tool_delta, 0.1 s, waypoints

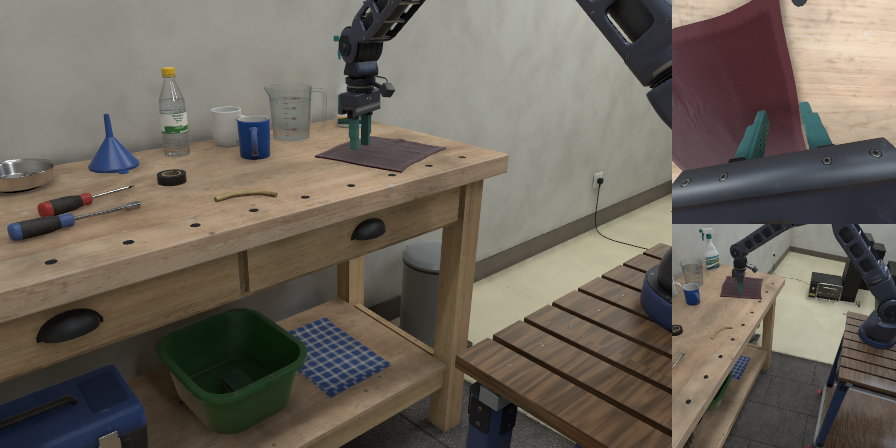R 56 335 1335, 1 100 0, -56 0 -83, 40. Camera 1021, 0 38 93, 100 0 0

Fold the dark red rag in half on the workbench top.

R499500500500501500500
